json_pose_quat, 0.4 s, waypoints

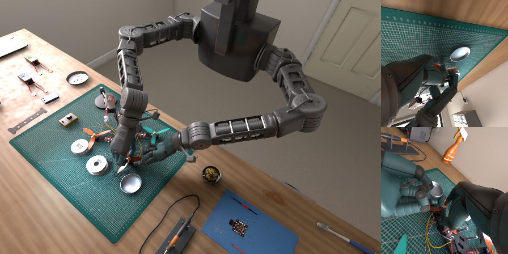R 716 -7 909, 10 3 -99, 96 25 11, 5, tips 17 33 106, 18 62 108, 6 44 74, -10 40 66. L 700 32 973, 68 -71 18, -3 22 97, 0, tips 33 -78 95, 29 -109 121, 5 -40 64, -10 -37 59. Base. Camera 916 376 1596, -53 -33 -78, -59 81 5
{"right": {"position": [0.716, -0.007, 0.909], "rotation": [0.030, 0.612, 0.789, 0.043], "gripper": 0.005, "thumb": [0.017, 0.033, 0.106], "index": [0.018, 0.062, 0.108], "middle": [0.006, 0.044, 0.074], "ring": [-0.010, 0.040, 0.066]}, "left": {"position": [0.700, 0.032, 0.973], "rotation": [0.731, 0.577, 0.277, 0.236], "gripper": 0.000, "thumb": [0.033, -0.078, 0.095], "index": [0.029, -0.109, 0.121], "middle": [0.005, -0.040, 0.064], "ring": [-0.010, -0.037, 0.059]}, "base": [0.000, 0.000, 0.000]}

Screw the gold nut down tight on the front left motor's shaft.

{"right": {"gripper": 0.000, "thumb": [0.017, 0.034, 0.106], "index": [0.019, 0.055, 0.108], "middle": [0.006, 0.043, 0.074]}, "left": {"position": [0.700, 0.033, 0.973], "rotation": [0.732, 0.576, 0.276, 0.236], "thumb": [0.032, -0.078, 0.095], "index": [0.029, -0.109, 0.122]}}
